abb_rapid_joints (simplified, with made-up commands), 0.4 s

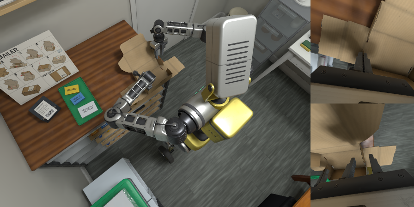R joints 81 23 -86 65 94 -93 41, 513 -124 964, -21 8 -97, 2 -100 -8, 40. L joints 70 35 -90 113 56 -83 82, 413 100 907, 24 0 -97, 3 -100 0, 2. Torso joints 474. Base. Camera 26 400 1921, 23 -26 -94, -66 -75 5
T_ROB_R: MoveAbsJ [81.1,22.5,-85.9,64.6,93.7,-93.0,40.5], v10, fine, tool0;
T_ROB_R: g_MoveTo 40.0;
T_ROB_L: MoveAbsJ [69.8,35.0,-90.3,112.9,56.4,-83.3,82.0], v10, fine, tool0;
T_ROB_L: g_MoveTo 2.0;
Set_torso [473.6];
Set_base [0.0,0.0,0.0];

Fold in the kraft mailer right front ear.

T_ROB_R: MoveAbsJ [77.2,27.9,-89.5,77.9,86.1,-81.8,47.9], v150, fine, tool0;
T_ROB_R: g_MoveTo 0.0;
T_ROB_L: MoveAbsJ [69.8,35.0,-90.3,113.0,56.4,-83.3,82.0], v10, fine, tool0;
T_ROB_L: g_MoveTo 0.0;
Set_torso [472.0];
